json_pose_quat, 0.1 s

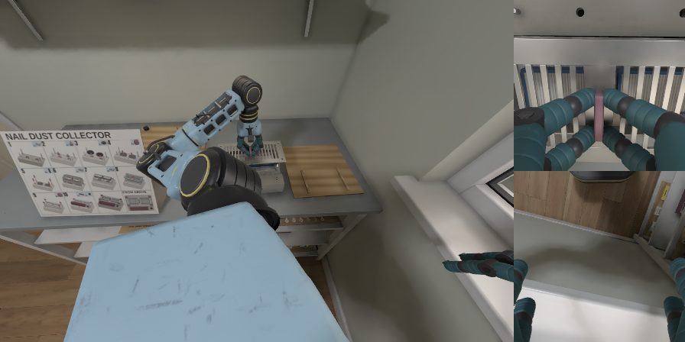R 411 -21 275, 0 0 -100, 0 100 0, 112, tips 19 -66 131, 19 66 131, -19 66 131, -19 -66 131. L 201 552 139, 1 -1 -100, -98 21 -1, 1, tips 19 8 130, 19 -9 130, -19 -9 130, -19 8 130. Base. Head 72 49. Camera 76 77 577, 20 63 -75, 95 -30 0
{"right": {"position": [0.411, -0.021, 0.275], "rotation": [0.001, 0.000, -1.000, 0.000], "gripper": 0.112, "thumb": [0.019, -0.066, 0.131], "index": [0.019, 0.066, 0.131], "middle": [-0.019, 0.066, 0.131], "ring": [-0.019, -0.066, 0.131]}, "left": {"position": [0.201, 0.552, 0.139], "rotation": [0.003, -0.627, 0.779, -0.006], "gripper": 0.001, "thumb": [0.019, 0.008, 0.130], "index": [0.019, -0.009, 0.130], "middle": [-0.019, -0.009, 0.130], "ring": [-0.019, 0.008, 0.130]}, "base": [0.000, 0.000, 0.000], "head": [1.262, 0.851]}

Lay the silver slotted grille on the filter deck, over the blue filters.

{"right": {"position": [0.411, -0.022, 0.275], "rotation": [0.000, 0.000, -1.000, 0.001]}, "left": {"position": [0.187, 0.557, 0.131], "rotation": [0.001, -0.627, 0.779, -0.003], "gripper": 0.000, "thumb": [0.019, -0.014, 0.117], "index": [0.019, 0.025, 0.105], "middle": [-0.019, 0.025, 0.106], "ring": [-0.019, -0.025, 0.106]}}
